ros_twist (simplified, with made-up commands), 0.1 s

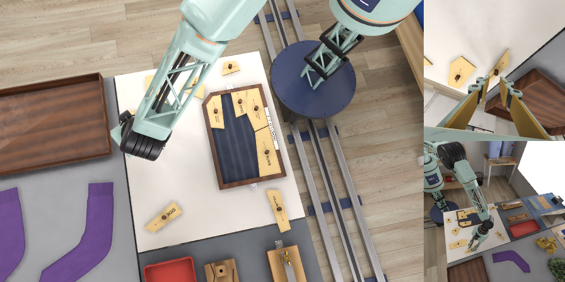R 983 -178 63, -3 -52 -86, 100 -2 -2, 30. Base. Camera 1006 242 1033, -19 -20 -96, -77 64 2

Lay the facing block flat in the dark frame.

twist: {linear: {x: 0.016, y: -0.003, z: -0.070}, angular: {x: 0.00, y: 0.00, z: 0.00}}
gripper: {position: 0.030}
cmd_vel: {linear: {x: 0.000, y: 0.000}, angular: {z: 0.00}}
